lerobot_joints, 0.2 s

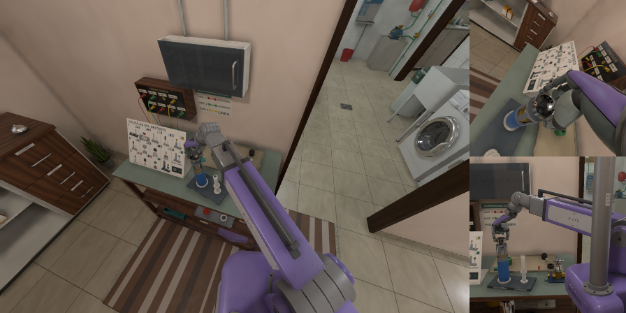R joints -34 98 70 19 -66 -32, 539 412 264, 0 0 -100, 45 89 0, 20, tips -4 19 122, 33 70 123, 5 38 90, -9 33 83, -18 34 72. Torso joints 661. Base. Head 4 49. Camera 34 178 863, 65 4 -76, 7 -100 0
{"j1.pos": -33.9, "j2.pos": 98.1, "j3.pos": 70.1, "j4.pos": 19.0, "j5.pos": -65.8, "j6.pos": -31.8, "grip.pos": 22, "thumb_x.pos": -3.7, "thumb_y.pos": 19.0, "thumb_z.pos": 122.4, "index_x.pos": 33.0, "index_y.pos": 70.5, "index_z.pos": 122.9, "middle_x.pos": 5.3, "middle_y.pos": 38.0, "middle_z.pos": 90.0, "ring_x.pos": -9.1, "ring_y.pos": 33.3, "ring_z.pos": 82.6, "little_x.pos": -18.1, "little_y.pos": 33.6, "little_z.pos": 72.3, "t1.pos": 660.8, "forward.pos": 0.0, "left.pos": 0.0, "turn_left.pos": 0.0, "pan.pos": 3.9, "tilt.pos": 49.0}

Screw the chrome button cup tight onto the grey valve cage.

{"j1.pos": -33.9, "j2.pos": 98.1, "j3.pos": 70.1, "j4.pos": 18.9, "j5.pos": -65.8, "j6.pos": -31.8, "grip.pos": 10, "thumb_x.pos": 7.3, "thumb_y.pos": 20.1, "thumb_z.pos": 122.4, "index_x.pos": 23.4, "index_y.pos": 69.5, "index_z.pos": 122.4, "middle_x.pos": 5.8, "middle_y.pos": 38.0, "middle_z.pos": 89.6, "ring_x.pos": -9.1, "ring_y.pos": 33.3, "ring_z.pos": 82.1, "little_x.pos": -18.0, "little_y.pos": 33.7, "little_z.pos": 72.4, "t1.pos": 660.8, "forward.pos": 0.0, "left.pos": 0.0, "turn_left.pos": 0.0, "pan.pos": 3.8, "tilt.pos": 49.0}
